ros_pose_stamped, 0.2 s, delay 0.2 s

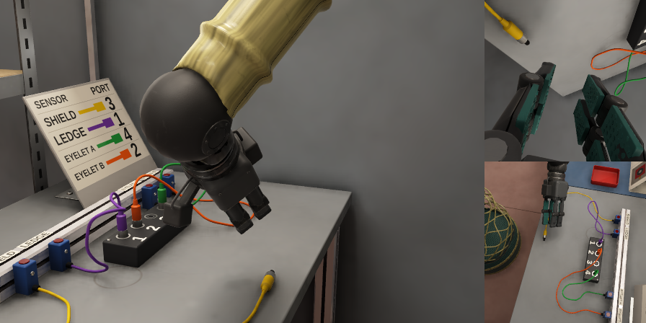R 681 -102 120, 14 -75 -65, 81 -29 51, 34. Camera 364 501 375, 45 -85 -28, -89 -46 0
pose: {position: {x: 0.6808, y: -0.1016, z: 0.1202}, orientation: {x: 0.793, y: 0.444, z: -0.133, w: 0.397}}
gripper: {position: 0.0338}

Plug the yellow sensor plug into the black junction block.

pose: {position: {x: 0.6517, y: -0.1023, z: 0.0982}, orientation: {x: 0.644, y: 0.601, z: -0.251, w: 0.402}}
